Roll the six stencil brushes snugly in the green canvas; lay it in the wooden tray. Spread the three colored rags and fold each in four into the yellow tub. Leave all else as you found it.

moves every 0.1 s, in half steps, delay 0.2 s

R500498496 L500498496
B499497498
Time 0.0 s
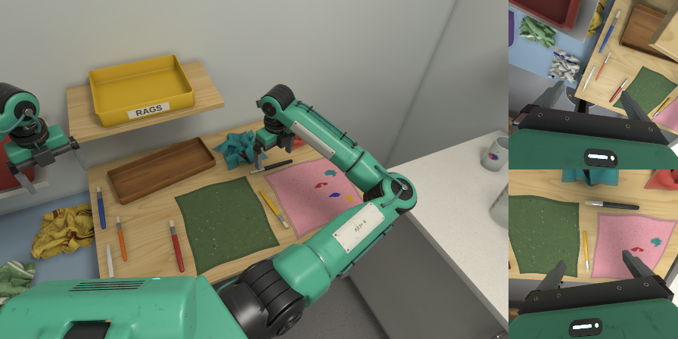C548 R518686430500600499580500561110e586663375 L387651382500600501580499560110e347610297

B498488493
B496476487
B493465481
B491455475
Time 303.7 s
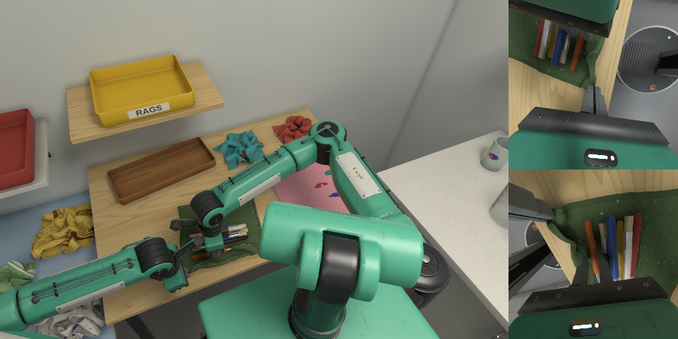C548 R474724372500600500475500597019e554657418 L455722354515595526538518409002e368659292

R502508500
hold
R504500498
hold
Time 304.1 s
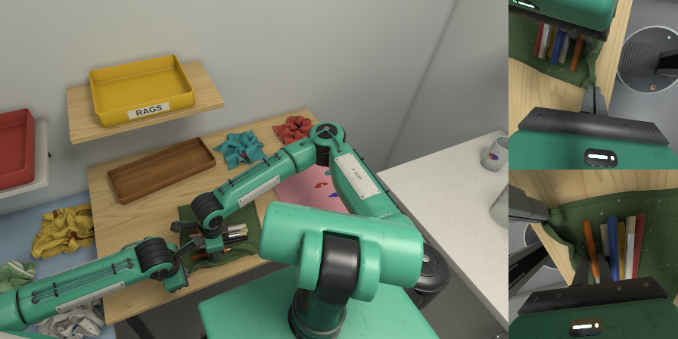C548 R474727372500600500475500597019e554658418 L455722354515595526538518409002e368659292

hold
R502498500500500500494
hold
R502498498500500500494
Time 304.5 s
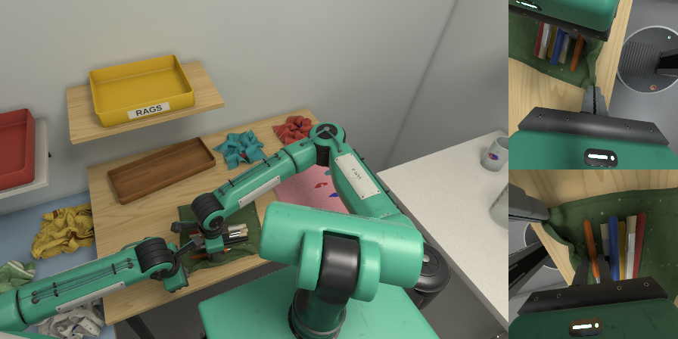C548 R474727372500600500475500597019e554659418 L455722354515595526538518409002e368659292

R502498498500500500496
hold
R502498500500500502496
R502498500500500502504
hold
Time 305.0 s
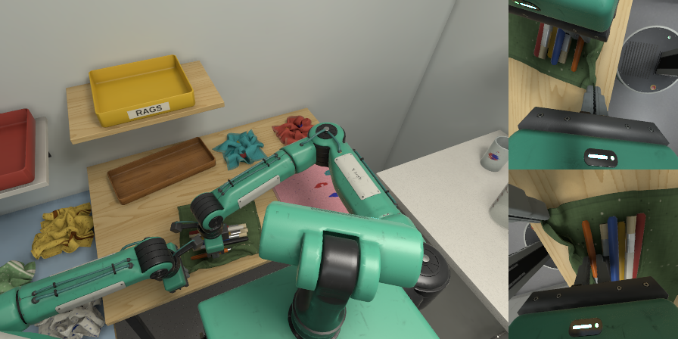C548 R474727372500600500475501597013e553659418 L455722354515595526538518409002e368659292

hold
R502490498502500500500
R502480498
R502474500
R502470504
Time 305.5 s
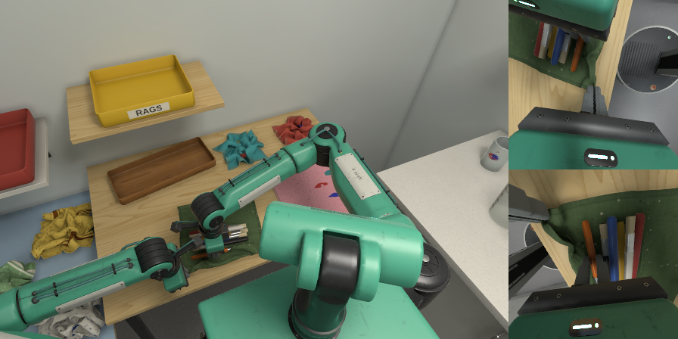C548 R474726372500600500475500597013e554658418 L455722354515595526538518409002e368659292

R501470514500502500500
R499474524
R497482528500504500500
R495490530
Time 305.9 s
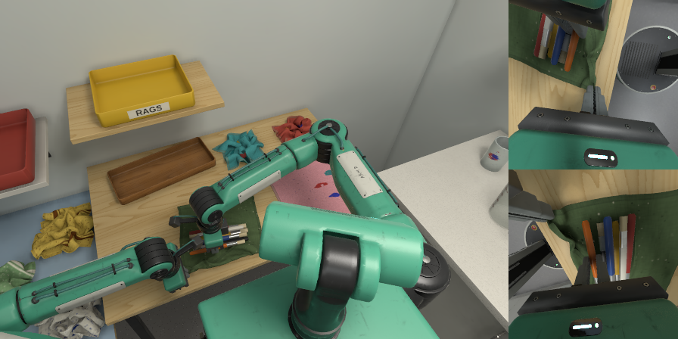C548 R474721373500600500475500597013e554655418 L455722354515595526538518409002e368659292

R495496530
R497498528500502500500
R499498520
R499498514
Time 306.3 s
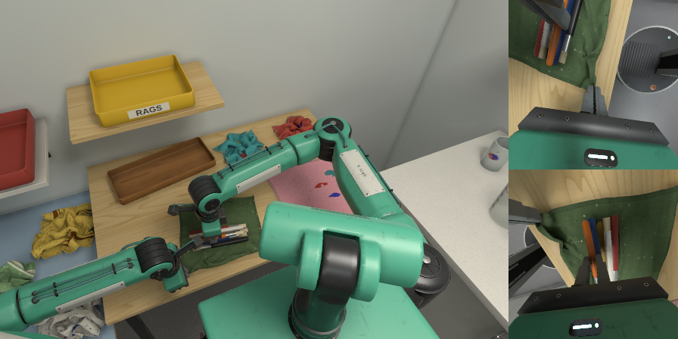C548 R473718380500600500477500597013e556654419 L455722354515595526538518409002e368659292

R500498508
hold
hold
hold
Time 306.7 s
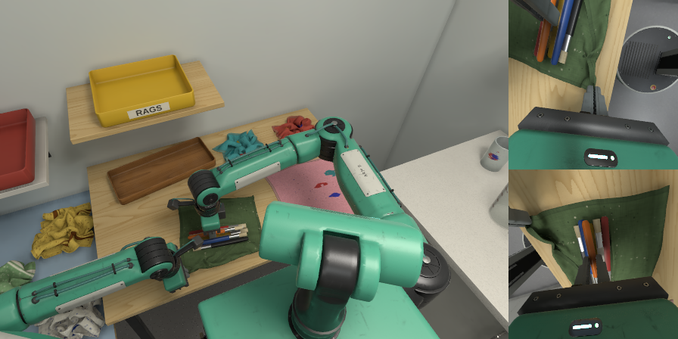C548 R472718384500600500478500598013e557654419 L455722354515595526538518409002e368659292

R502500500
R502502504
R502504504
R504504504
R504506502
R502506500
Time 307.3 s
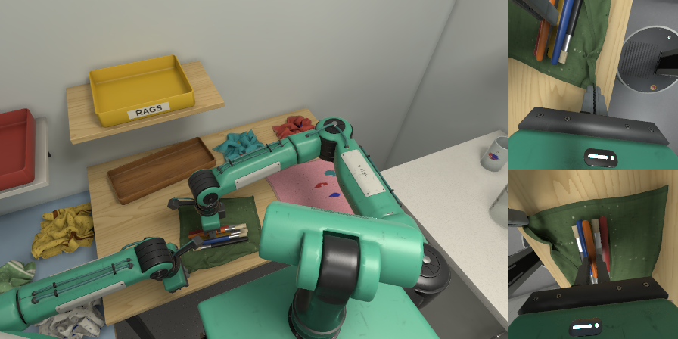C548 R472719384500600500478500598013e557655419 L455722354515595526538518409002e368659292

R502504500
R502502500
hold
R504500498
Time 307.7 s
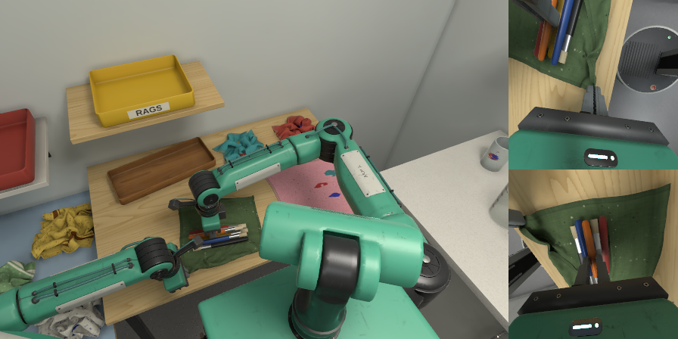C548 R472720385500600500478500598013e557656419 L455722354515595526538518409002e368659292

hold
hold
R502498500500500502510
R502498500500500502505
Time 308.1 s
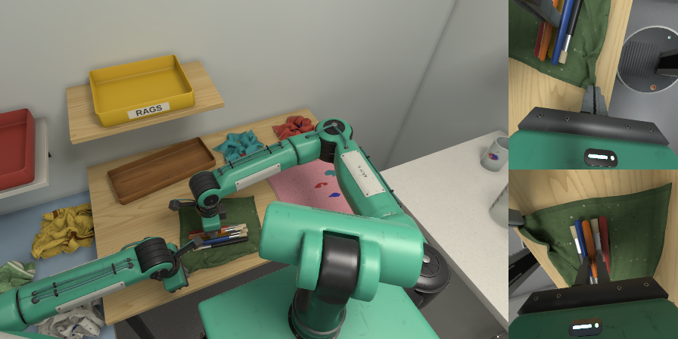C548 R472721385500600500478500598013e558656419 L455722354515595526538518409002e368659292

hold
hold
R502498498
R502490498
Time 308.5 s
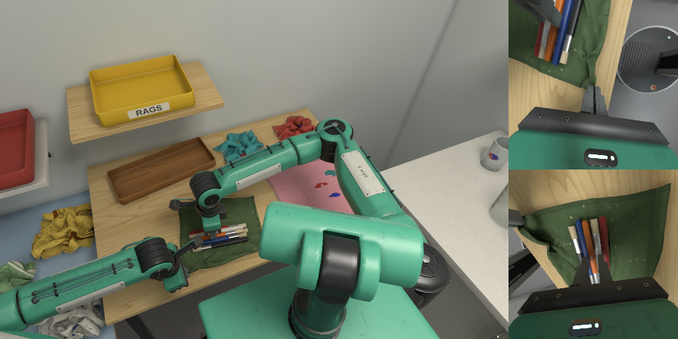C548 R472721385499600500478500598018e558656419 L455722354515595526538518409002e368659292

R502482498
R504480498500498500500
R508484496
R515490485
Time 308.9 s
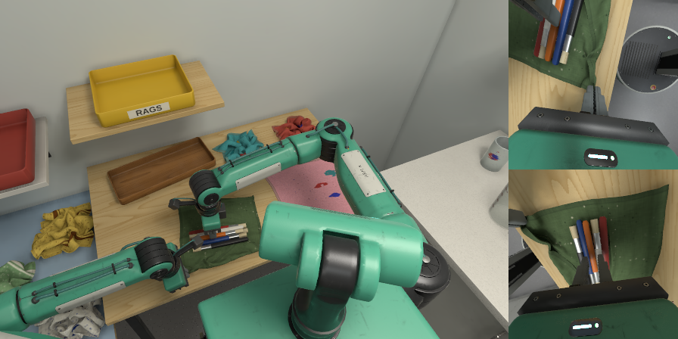C548 R472719385500600500478500598018e558655419 L455722354515595526538518409002e368659292

R521496477
R521500473500498500500
R519502475
R517506477500498500500
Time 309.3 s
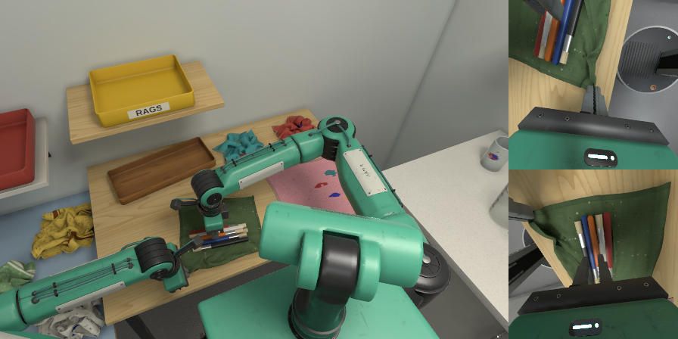C548 R474717382500600500477500597018e559654420 L455722354515595526538518409002e368659292

R515510479500498502500
R511510485
R507508490500498500500
hold
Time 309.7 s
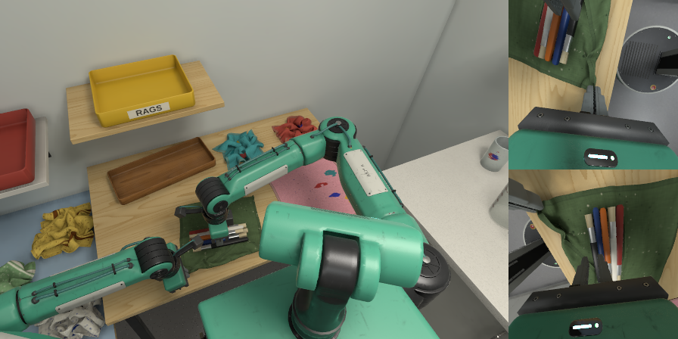C548 R478719377499600500475500597018e560655420 L455722354515595526538518409002e368659292

hold
hold
R504504496
R502510494
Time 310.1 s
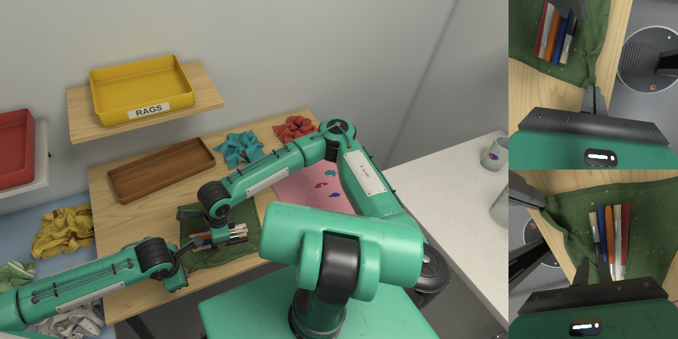C548 R478720376499600500474500597018e560656420 L455722354515595526538518409002e368659292

R500512494
R500512494
R502512494500500498500
R502510494
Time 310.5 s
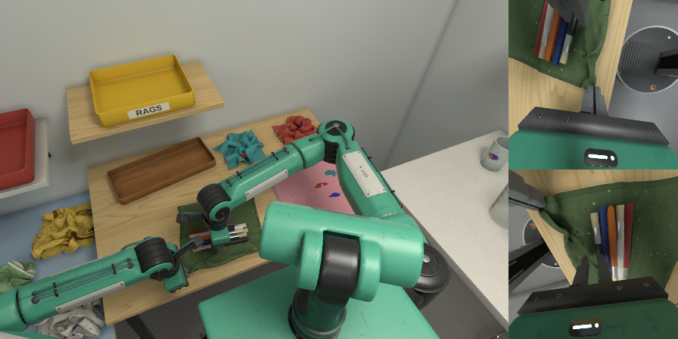C548 R478722375499600500475500597018e559657420 L455722354515595526538518409002e368659292

R502506496
hold
hold
hold
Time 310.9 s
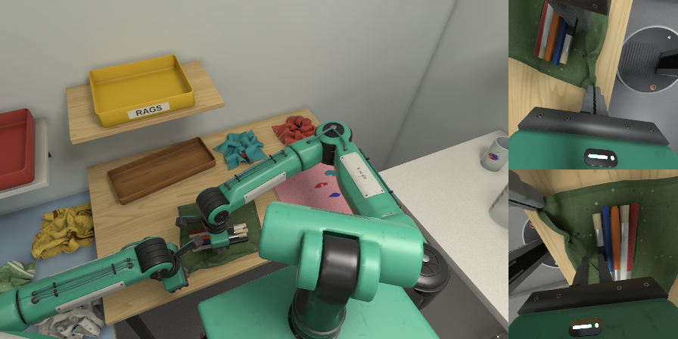C548 R478724374500600500475500597018e558659419 L455722354515595526538518409002e368659292

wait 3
R502500500
hold
R502500498
R502500498
hold
R504500500
R504502500
hold
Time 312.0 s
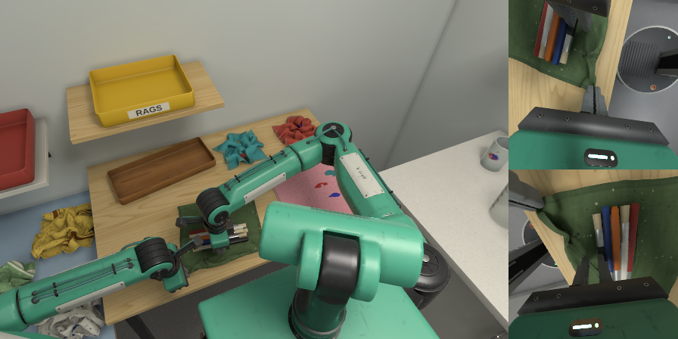C548 R478725374500600500475500597018e558659419 L455722354515595526538518409002e368659292

R502500498
hold
R502500498
hold
hold
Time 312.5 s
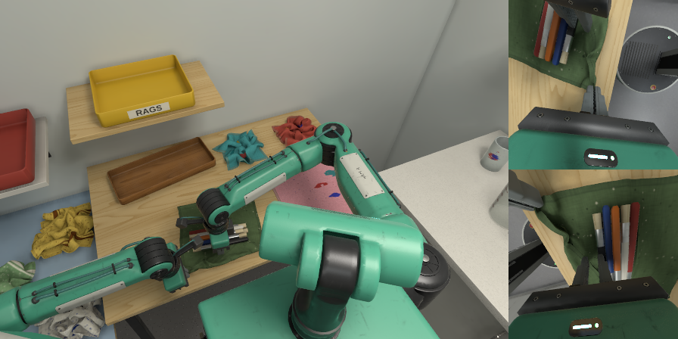C548 R478725374500600500475500597018e558659419 L455722354515595526538518409002e368659292

hold
R502498500
hold
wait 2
R504498496
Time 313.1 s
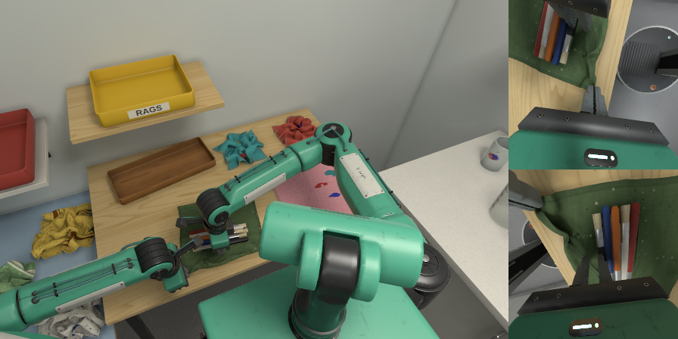C548 R478725374500600500474500597018e558659419 L455722354515595526538518409002e368659292

R504498492
R505498490
R505500490
R505500490
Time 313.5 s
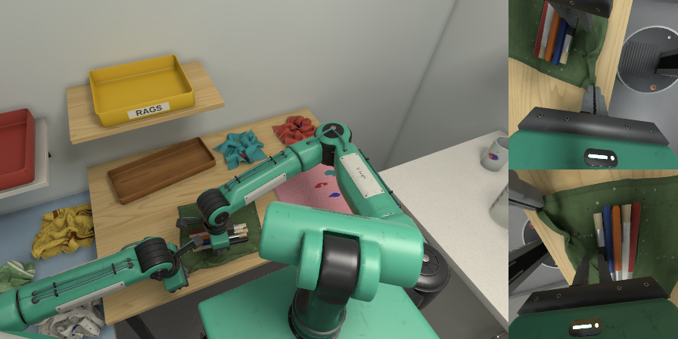C548 R478725374500600500475500597018e558659419 L455722354515595526538518409002e368659292

R504498490
R504498492
R504498492
R505498490
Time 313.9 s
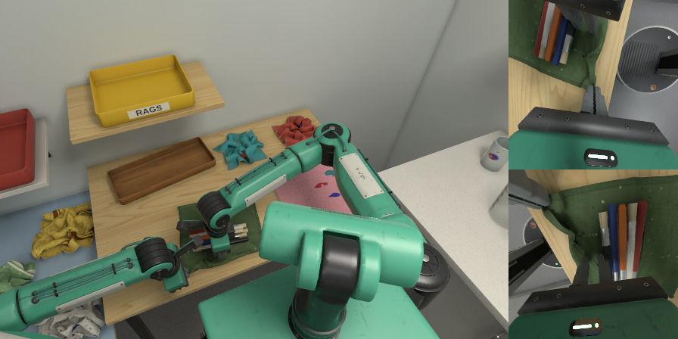C548 R478725372500600500475500597018e557659419 L455722354515595526538518409002e368659292

R505498490
hold
hold
hold
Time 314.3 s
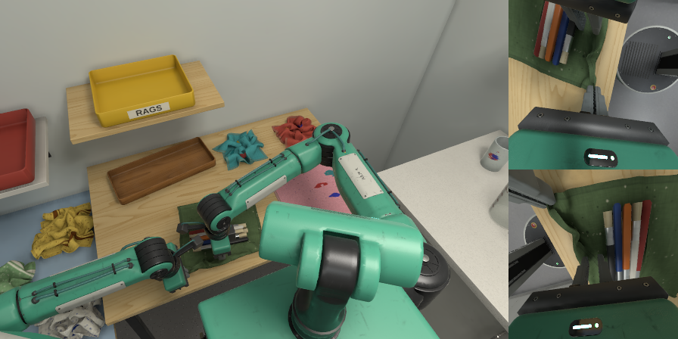C548 R479725370500600500475500597018e557659419 L455722354515595526538518409002e368659292

R500496502
R500494506
R499494514500498502500
R497496518
R497496518
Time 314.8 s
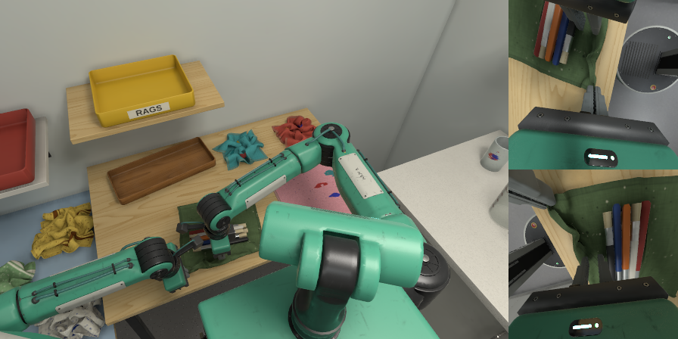C548 R479725370500600500474500597018e557659419 L455722354515595526538518409002e368659292

R497498514
R498502508
R502506502
hold
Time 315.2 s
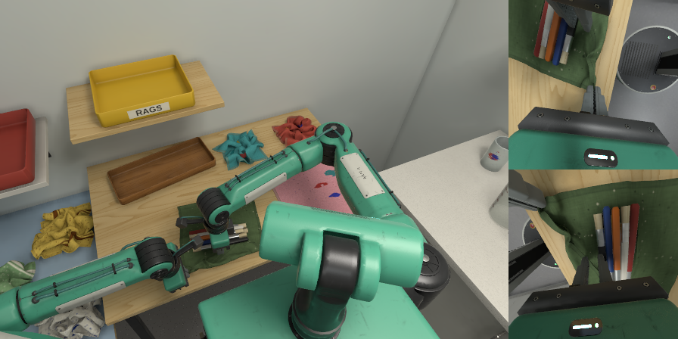C548 R477724374500600500474500596018e558659419 L455722354515595526538518409002e368659292

hold
hold
hold
R502500498
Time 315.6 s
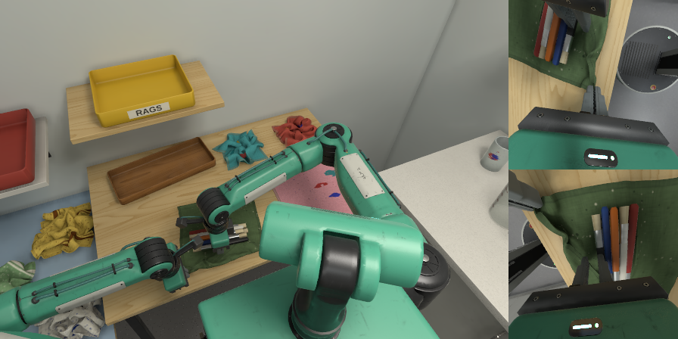C548 R477725375500600500474500596018e558660419 L455722354515595526538518409002e368659292

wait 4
R504498498
R504500494
R504500492
R504498490
R505500490
